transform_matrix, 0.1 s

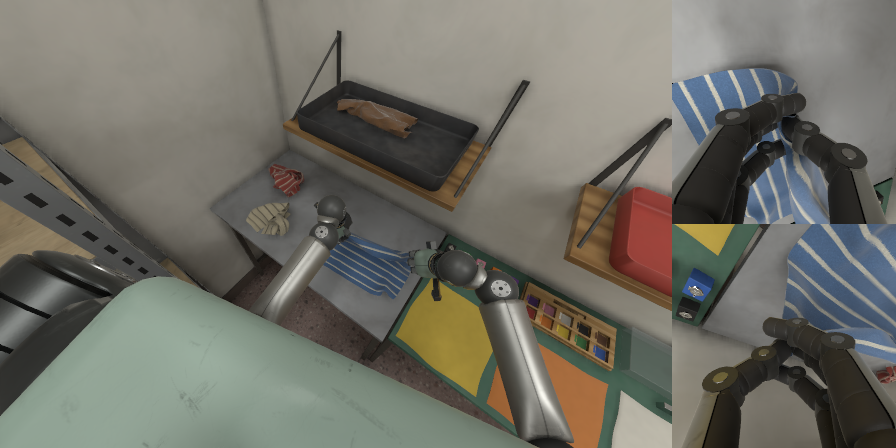R 538 -73 137, 48 21 -85, -49 87 -6, 0, tips 0 -3 143, 23 -7 142, 0 9 149, -23 -9 142. L 564 194 97, 34 0 -94, 85 -44 30, 0, tips 0 6 145, 23 8 142, 0 -11 149, -23 4 144. Base. Head 23 54. Camera 121 28 814, 53 23 -81, 39 -92 0
right matrix: -0.731 -0.490 0.476 0.538 -0.444 0.870 0.213 -0.073 -0.518 -0.055 -0.853 0.137; gripper: 0.000; thumb: 0.000 -0.003 0.143; index: 0.023 -0.007 0.142; middle: 0.000 0.009 0.149; ring: -0.023 -0.009 0.142
left matrix: 0.414 0.845 0.338 0.564 0.898 -0.440 0.001 0.194 0.149 0.303 -0.941 0.097; gripper: 0.000; thumb: 0.000 0.006 0.145; index: 0.023 0.008 0.142; middle: 0.000 -0.011 0.149; ring: -0.023 0.004 0.144
base: 0.000 0.000 0.000
head: 0.397 0.950

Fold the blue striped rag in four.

right matrix: -0.728 -0.489 0.480 0.546 -0.445 0.870 0.211 -0.074 -0.521 -0.060 -0.851 0.132; thumb: 0.000 0.013 0.134; index: 0.023 -0.007 0.141; middle: 0.000 -0.009 0.140; ring: -0.023 -0.009 0.141
left matrix: 0.414 0.845 0.338 0.577 0.897 -0.443 0.010 0.192 0.158 0.299 -0.941 0.090; thumb: 0.000 -0.013 0.134; index: 0.023 0.009 0.142; middle: 0.000 0.008 0.141; ring: -0.023 0.008 0.142
head: 0.395 0.948
